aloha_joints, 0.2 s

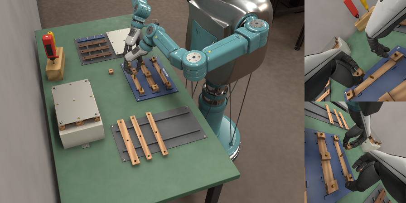R joints 92 61 -94 133 52 -61 54, 434 -173 81, 0 0 -100, 89 46 -1, 45, tips 15 17 125, 21 77 125, 4 77 125. L joints 89 7 -90 99 44 -86 84, 487 -65 79, 0 0 -100, -99 17 0, 17, tips 15 -28 124, 21 -61 125, 4 -59 125. Torso joints 290. Base. Camera 963 996 1016, -34 -62 -70, -88 48 0
[1.549, 0.118, -1.569, 1.729, 0.767, -1.499, 1.458, 0.18, 0.015, -0.028, 0.124, 0.021, -0.061, 0.125, 0.004, -0.059, 0.125, 1.599, 1.061, -1.636, 2.329, 0.909, -1.072, 0.951, 0.46, 0.015, 0.017, 0.125, 0.021, 0.077, 0.125, 0.004, 0.077, 0.125, 0.290, 0.000, 0.000, 0.000]

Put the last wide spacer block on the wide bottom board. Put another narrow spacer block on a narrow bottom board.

[1.524, 0.062, -1.605, 1.697, 0.736, -1.498, 1.508, 0.03, 0.015, -0.041, 0.120, 0.021, -0.055, 0.123, 0.004, -0.053, 0.123, 1.628, 1.144, -1.639, 2.271, 1.062, -0.954, 0.685, 0.47, 0.015, 0.017, 0.125, 0.021, 0.077, 0.125, 0.004, 0.077, 0.125, 0.290, 0.000, 0.000, 0.000]
